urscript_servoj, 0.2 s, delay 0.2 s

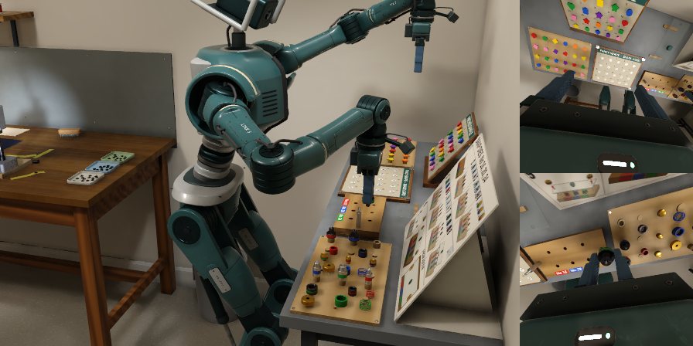R joints 70 53 -64 115 -97 104 -121, 413 -231 110, 0 0 -100, -2 -100 0, 28. L joints 114 36 -83 74 -76 115 -137, 501 226 343, 0 0 -100, 0 -100 0, 110. Torso joints 393. Base. Camera 500 -1527 655, -25 90 -36, 97 26 -1
servoj([1.2175, 0.9335, -1.1120, 2.0066, -1.6966, 1.8106, -2.1127]) # right
rq_move(190) # right
servoj([1.9892, 0.6243, -1.4469, 1.2915, -1.3250, 2.0106, -2.3973]) # left
rq_move(0) # left
set_torso([0.393])
set_base([0.000, 0.000, 0.0000])

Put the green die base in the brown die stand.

servoj([1.2748, 0.8332, -1.2516, 2.1510, -1.6825, 1.7637, -1.8462]) # right
rq_move(206) # right
servoj([1.9885, 0.6245, -1.4470, 1.2927, -1.3252, 2.0096, -2.3962]) # left
set_base([0.000, 0.000, -0.0001])
